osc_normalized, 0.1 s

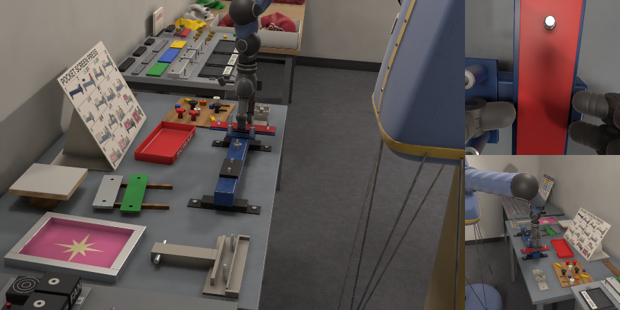R 521 -356 73, -1 0 -100, -2 -100 0, 49, tips 0 -36 159, 15 36 162, -15 36 162. Base. Camera 395 1434 801, 8 -90 -42, -99 -11 5

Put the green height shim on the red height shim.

[0.000, 0.000, 0.000, 0.000, 0.000, 0.000, 0.34, 0.000, 0.000, 0.000, 0.000, -0.010, -0.002, 0.000, -0.010, -0.001, 0.000, 0.000, 0.000]
